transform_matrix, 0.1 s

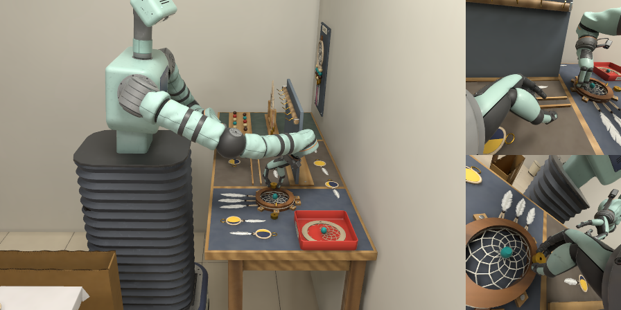R 485 -127 37, 0 0 -100, -90 43 0, 18, tips 13 23 104, 20 54 105, 6 54 106. L 367 15 79, 18 -72 -67, -97 -25 0, 20, tips 13 -17 105, 13 -62 105, 5 -36 62. Base. Camera 345 -1509 798, 0 91 -42, 100 0 0
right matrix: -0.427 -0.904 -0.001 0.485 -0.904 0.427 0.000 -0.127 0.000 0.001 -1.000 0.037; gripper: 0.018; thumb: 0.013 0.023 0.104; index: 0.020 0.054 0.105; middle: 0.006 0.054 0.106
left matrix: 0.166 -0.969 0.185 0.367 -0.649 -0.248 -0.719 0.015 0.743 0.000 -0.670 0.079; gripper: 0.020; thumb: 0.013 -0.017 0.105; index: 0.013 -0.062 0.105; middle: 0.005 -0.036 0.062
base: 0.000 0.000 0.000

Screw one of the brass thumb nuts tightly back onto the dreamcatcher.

right matrix: -0.496 -0.868 0.002 0.485 -0.868 0.496 -0.001 -0.128 0.000 -0.002 -1.000 0.037; gripper: 0.003; thumb: 0.014 0.035 0.101; index: 0.019 0.048 0.103; middle: 0.005 0.047 0.103
left matrix: 0.166 -0.969 0.185 0.366 -0.650 -0.248 -0.719 0.015 0.742 -0.001 -0.670 0.079; index: 0.012 -0.062 0.105
